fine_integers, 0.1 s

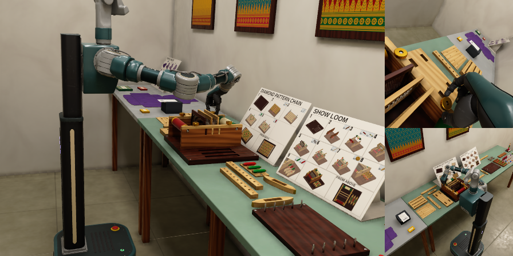R 572 -108 944, 0 0 -100, -26 97 0, 18, tips 9 24 124, 21 69 125, 6 45 69, -10 42 62, -22 40 57. Base. Camera -187 -1879 1348, 34 91 -25, 94 -33 5
57248,-10825,94351,-4066,31138,-17,1778,863,2418,12405,2117,6880,12515,637,4510,6924,-962,4174,6197,-2165,4028,5672,0,0,0

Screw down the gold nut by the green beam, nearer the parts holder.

57220,-10797,94301,-4068,31141,-18,611,-237,3318,12405,3217,6080,12515,637,4506,6841,-964,4172,6197,-2143,4030,5686,-2,5,1
